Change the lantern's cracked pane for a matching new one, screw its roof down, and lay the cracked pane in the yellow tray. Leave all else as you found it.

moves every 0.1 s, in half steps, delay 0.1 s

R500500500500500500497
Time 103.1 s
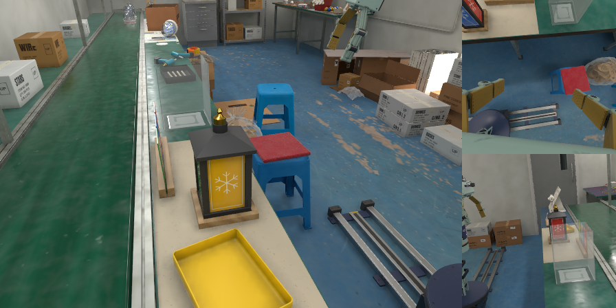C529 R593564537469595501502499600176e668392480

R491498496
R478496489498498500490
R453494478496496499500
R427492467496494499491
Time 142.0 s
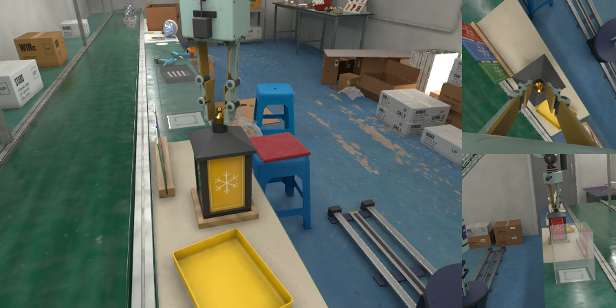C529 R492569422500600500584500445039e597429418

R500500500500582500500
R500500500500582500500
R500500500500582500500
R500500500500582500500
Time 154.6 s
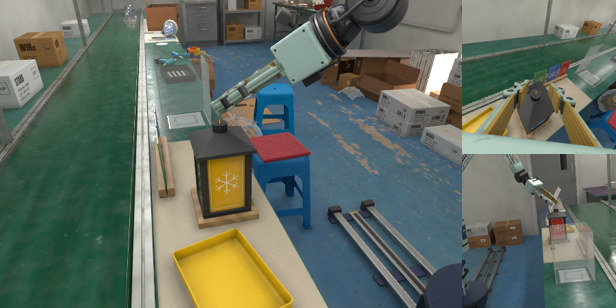C529 R497563420426559533540500592058e616409400

R491546504
R493536505
R497518504
R500508502
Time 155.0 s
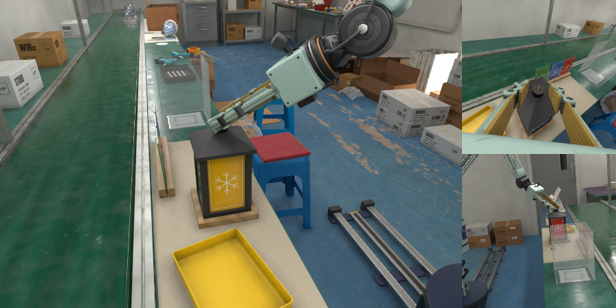C529 R495572421425558532539500592058e608417399

R500502500
R500500500500500500460
R500498500500500500460
R500500500500500500460
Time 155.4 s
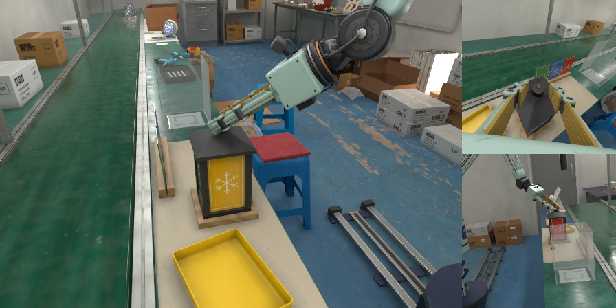C529 R495573421425558532539500592058e608417400

R500500500500500500460
R500500500500500500490
R500500500500500500490
R500500500500500500490
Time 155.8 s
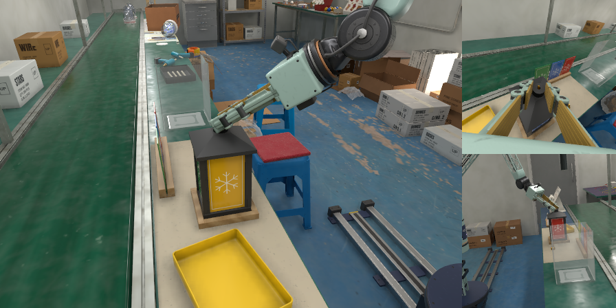C529 R495573421425558532539500592035e608417400

hold
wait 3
R500486500
R500470500
R502450500
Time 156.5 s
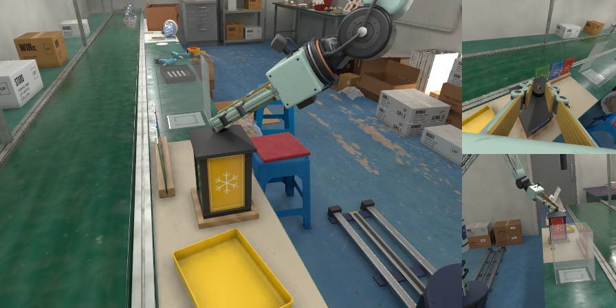C529 R494571421425557532539500592035e608417400

R500438500
R500426500
R500426500
R500442500
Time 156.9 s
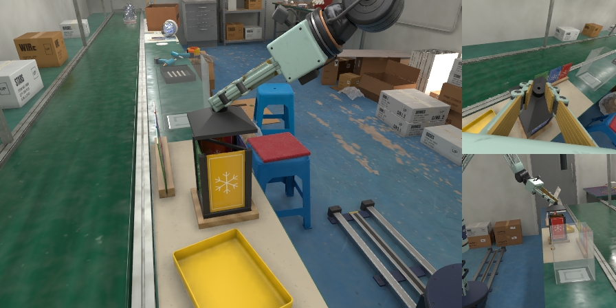C529 R495558421425558532539500592035e616409401

R498464500
R498484500
hold
hold
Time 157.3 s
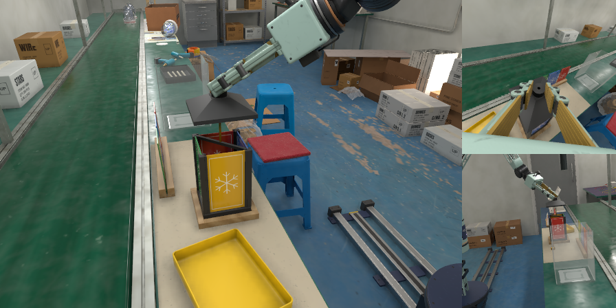C529 R495551421425558532539500592035e622403401

hold
hold
B500495500
B500485500
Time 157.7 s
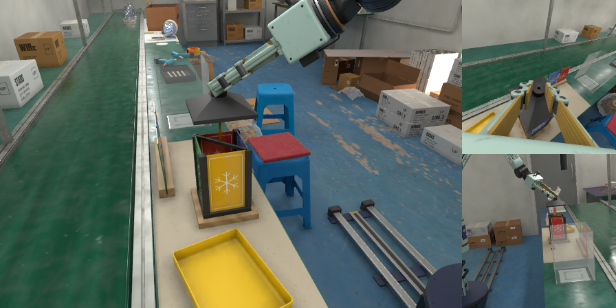C529 R495551421425558532539500592035e622404401

B500473500
B500463500
B500454500
B500446500
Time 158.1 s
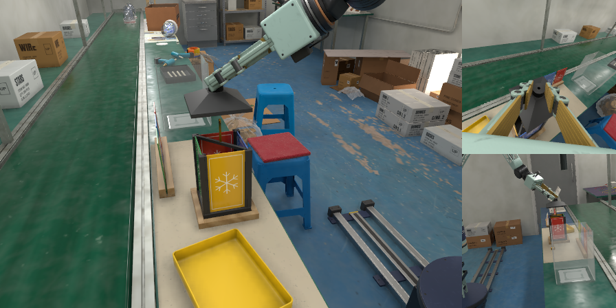C529 R492551432425558532539500592035e620404410

B500441500
B500438500
B500435500
B500435499
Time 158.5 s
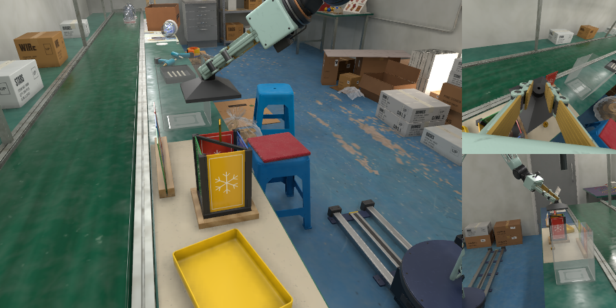C529 R486551457425558532539500592035e614403434

B500437499
B500442500
B500448500
B500455500
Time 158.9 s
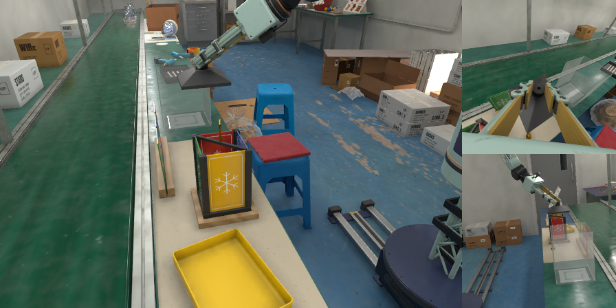C529 R480551482425558532539500592035e608403460

B500464500
B500474500
B500485500
hold
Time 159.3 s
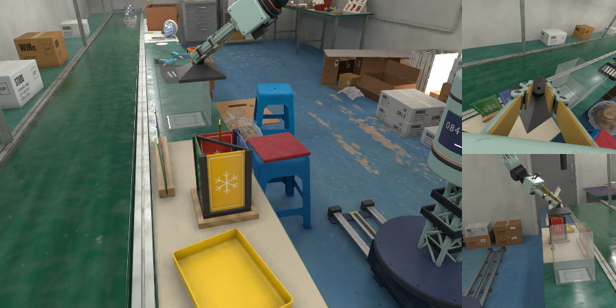C529 R476551496425558532539500592035e604403476

hold
hold
hold
hold
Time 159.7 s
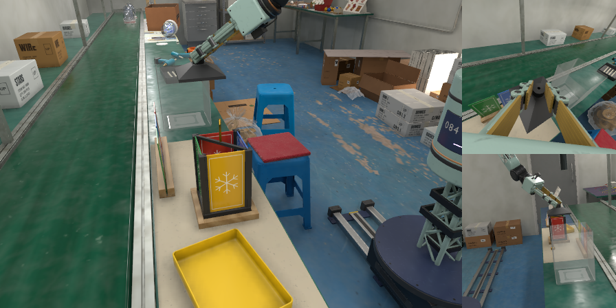C529 R476551496425558532539500592035e604403476

hold
R502516500
R504538501
R504570503
R507594506
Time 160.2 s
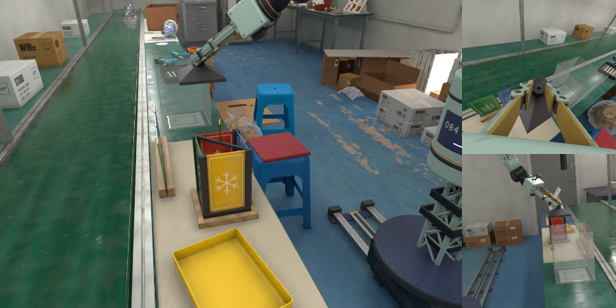C529 R477555496425558532539500592035e602405476

R507610506
R509612506
R509612506
R509612506
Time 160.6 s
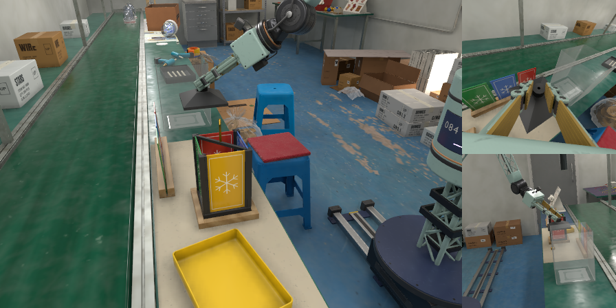C529 R478576498425557532539500592035e588419475

R505612503
R504610501
R504608501
R502600500
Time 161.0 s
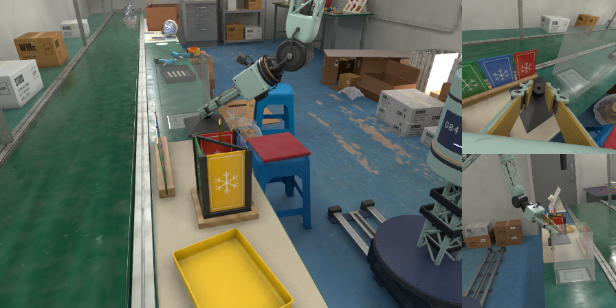C529 R479600498425558532539500592035e573437474

R502580500
R502558500
R502538500
R500524500500500498523
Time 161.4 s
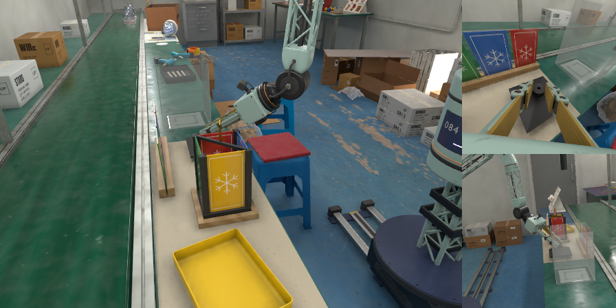C529 R479617498425557532539500592035e564453473

R500512500
hold
hold
R500500500
